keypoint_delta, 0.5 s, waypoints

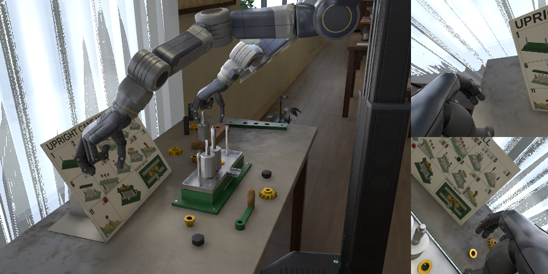R -2 424 1211, 0 100 -1, -100 0 8, 60, tips 15 9 125, 24 85 125, 6 85 125, -10 41 66, -21 40 59. L -235 369 760, 0 100 0, 96 0 27, 45, tips 15 -17 125, 24 -76 126, 6 -76 125, -10 -41 66, -21 -39 59. Base. Camera 622, -1 37 93, 100 3 0

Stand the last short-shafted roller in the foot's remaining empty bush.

R480551680506500496498501506t500500500i500500500m500500500r500500499l500500500 L500500500505500501496500499t500500500i500500500m500500500r500500500l500500499 B500500500
